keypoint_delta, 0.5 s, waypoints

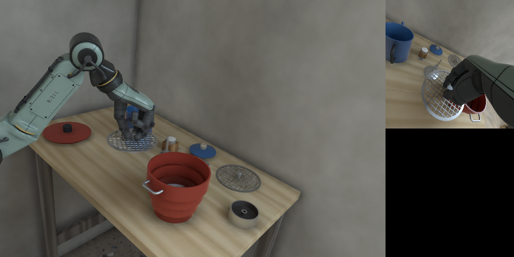R -113 403 755, 0 100 0, 89 0 46, 4, tips 19 44 148, 31 67 150, 8 68 149, -14 51 68. Base. Camera 589, 6 43 90, 99 -14 0

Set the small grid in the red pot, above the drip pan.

R602493443503501509498501493t501509497i499494498m500496498r500500499
